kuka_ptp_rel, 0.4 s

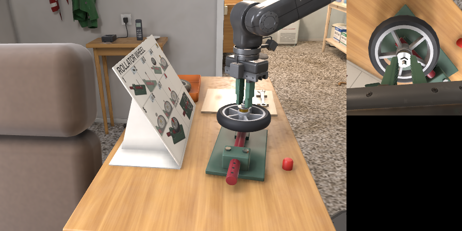R joints -6 45 67 0 69 159, 649 0 126, 0 0 -100, -45 89 0, 21. Torso joints 427. Camera 952 790 457, -12 -91 -41, -99 15 -4

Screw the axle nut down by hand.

PTP_REL {A1 -0.11, A2 0.11, A3 -0.06, A4 -0.22, A5 0.07, A6 -45.66}
